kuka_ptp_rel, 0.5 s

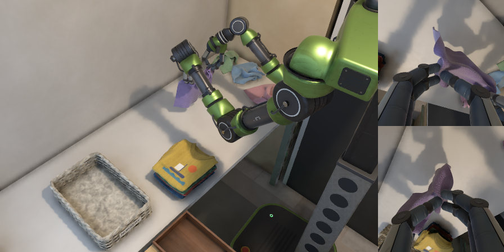R joints -2 21 106 29 -85 149, 632 -136 1061, 13 12 -98, -74 -65 -18, 0, tips 0 -7 142, 12 8 144, -12 7 144. L joints -14 31 90 38 -88 136, 642 -3 1060, 5 -15 -99, 37 -91 16, 0, tips 0 7 142, 12 -9 145, -12 -8 145. Torso joints 687. Base. Camera -140 978 2050, 44 -54 -72, -77 -64 1

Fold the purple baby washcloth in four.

R: PTP_REL {A1 0.02, A2 1.50, A3 -1.37, A4 0.01, A5 -0.11, A6 0.05}
L: PTP_REL {A1 0.14, A2 0.86, A3 -0.67, A4 -0.19, A5 0.75, A6 0.61}
